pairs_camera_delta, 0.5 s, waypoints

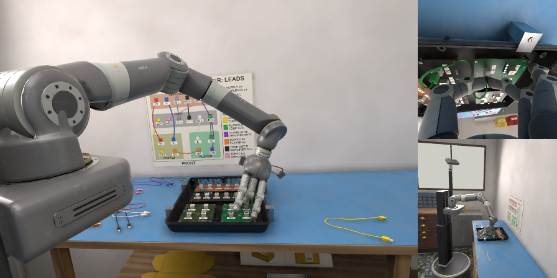R 126 225 830, -34 94 8, -9 6 -99, 1, tips 0 -14 158, 30 94 176, 0 11 161, -30 95 176. Base. Camera 437, -8 -98 -19

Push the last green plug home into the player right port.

position x=+5 y=-2 z=-2 rotation rx=+2.1 ry=+2.1 rz=-6.3 grip=-1 thumb thumb_x=+0 thumb_y=+6 thumb_z=-3 index index_x=+0 index_y=-1 index_z=+0 middle middle_x=+0 middle_y=-8 middle_z=-5 ring ring_x=+0 ring_y=+0 ring_z=+0 | base forward=+0 left=+0 turn_left=+0.0
